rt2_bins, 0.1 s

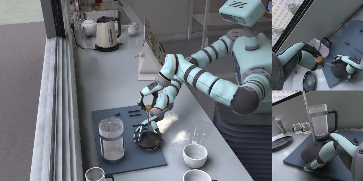R 534 351 40, -18 81 -55, 96 27 8, 81, tips 15 -14 101, 21 86 105, 4 96 103. L 537 349 213, 0 0 -100, -93 -37 0, 19, tips 13 -23 104, 20 -54 105, 5 -56 105. Base. Camera 460 1330 889, 11 -85 -52, -99 -11 -2

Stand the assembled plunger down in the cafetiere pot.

0 128 128 128 128 128 128 0 128 126 127 128 132 126 128 130 127 128 128 128 128 128 128 240 128 128 128 128 128 128 128 128 128 128 128 128
